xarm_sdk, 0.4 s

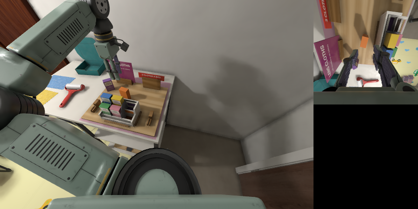R 672 191 204, 0 0 -100, -99 16 0, 41. Base. Camera 232 0 502, 63 0 -78, 0 -100 0
arm.set_servo_cartesian([672.0, 191.4, 203.6, -179.8, 0.3, -99.0])
arm.set_gripper_position(293)
base.move(0.0, 0.0, 0.0)

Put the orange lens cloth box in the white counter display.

arm.set_servo_cartesian([678.6, 187.8, 157.8, -179.9, 0.2, -113.0])
base.move(-0.1, 0.1, 0.0)
